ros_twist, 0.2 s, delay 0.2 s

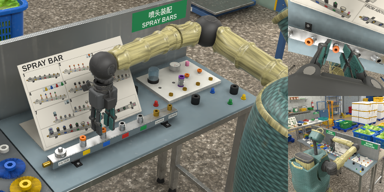R 630 206 92, 1 0 -100, -14 -99 0, 38. Base. Camera -344 1092 1050, 56 -63 -54, -72 -69 4

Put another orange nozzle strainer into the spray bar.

twist: {linear: {x: 0.031, y: -0.191, z: 0.056}, angular: {x: 0.00, y: 0.00, z: 0.00}}
gripper: {position: 0.038}
cmd_vel: {linear: {x: 0.000, y: 0.000}, angular: {z: 0.00}}
